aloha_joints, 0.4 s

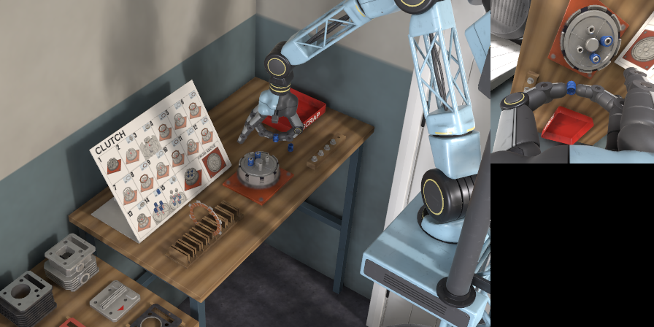R joints 32 28 34 114 -21 42 -14, 650 -46 122, 3 2 -100, 89 46 4, 13, tips 0 -21 157, 30 100 175, 0 15 160, -30 95 176. Torso joints 487. Base. Camera -359 1367 1486, 48 -60 -65, -78 -63 1
[0.562, 0.488, 0.588, 1.992, -0.369, 0.735, -0.236, 0.08, 0.000, -0.021, 0.157, 0.030, 0.100, 0.175, 0.000, 0.015, 0.160, -0.030, 0.095, 0.176, 0.487, 0.000, 0.000, 0.000]

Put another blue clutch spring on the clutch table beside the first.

[0.539, 0.558, 0.424, 1.994, -0.366, 0.585, 0.011, 0.00, 0.000, -0.018, 0.156, 0.030, 0.100, 0.174, 0.000, 0.009, 0.157, -0.030, 0.094, 0.176, 0.487, 0.000, 0.000, 0.000]
